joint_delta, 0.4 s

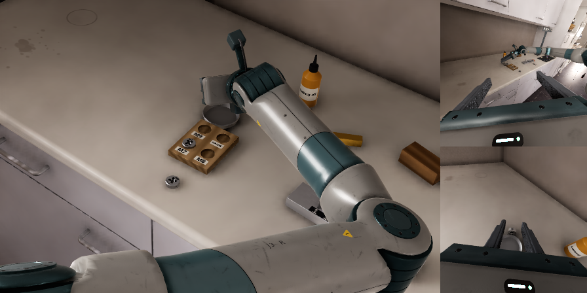R joints 44 72 -46 97 -120 37 22, 735 -533 956, 81 10 -57, 12 -99 0, 44. L joints 62 37 -31 94 -61 76 -24, 627 99 1196, -3 -96 -27, -96 -5 28, 128. Torso joints 694. Camera -245 -336 1727, 71 -15 -68, -15 -99 6

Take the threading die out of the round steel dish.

R491494498492495488499500
